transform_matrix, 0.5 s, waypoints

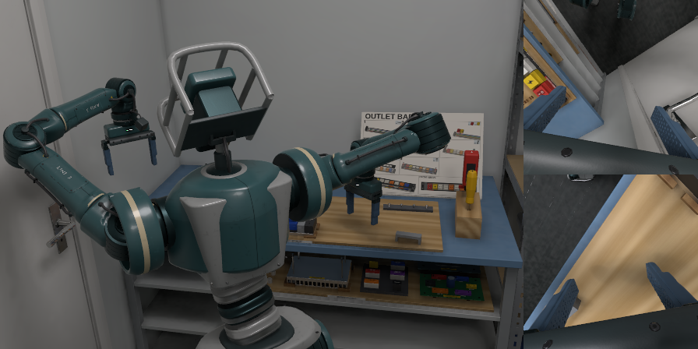R 162 -497 84, 1 1 -100, 99 11 1, 88. L 404 104 315, 0 0 -100, 0 100 0, 110. Base. Camera -1005 458 836, 82 -44 -38, -49 -87 -6
right matrix: -0.115 0.993 0.007 0.162 0.993 0.115 0.006 -0.497 0.005 0.008 -1.000 0.084; gripper: 0.088
left matrix: -1.000 0.000 -0.001 0.404 0.000 1.000 -0.001 0.104 0.001 -0.001 -1.000 0.315; gripper: 0.110
base: 0.000 0.000 0.000

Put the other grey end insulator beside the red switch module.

right matrix: -0.599 0.801 0.001 0.074 0.801 0.599 -0.002 -0.576 -0.002 -0.001 -1.000 0.073
left matrix: -1.000 0.000 0.000 0.404 0.000 1.000 0.000 0.103 0.000 0.000 -1.000 0.315
